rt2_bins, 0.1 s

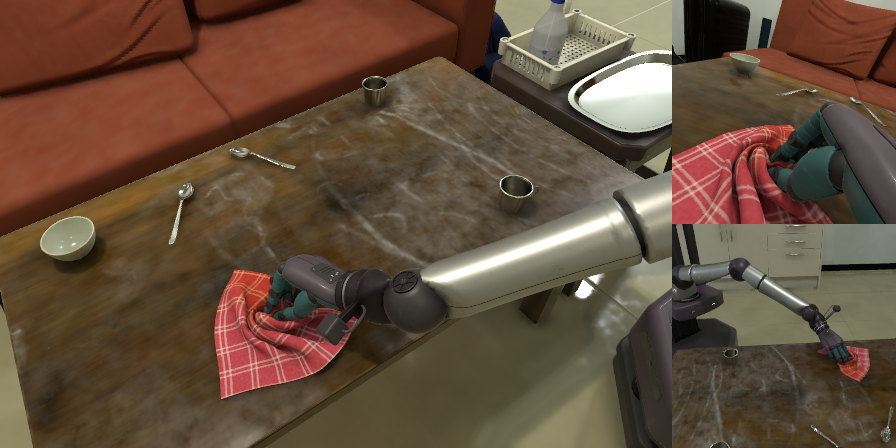R 894 163 21, 55 13 -82, 70 -60 38, 0, tips 17 36 125, 21 51 126, 5 49 126, -12 49 120, -27 49 109. Camera 691 525 639, 18 -65 -74, -98 -21 -5

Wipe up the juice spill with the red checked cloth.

0 133 137 129 128 122 132 255 128 128 128 128 128 128 128 128 128 128 128 128 128 128 128
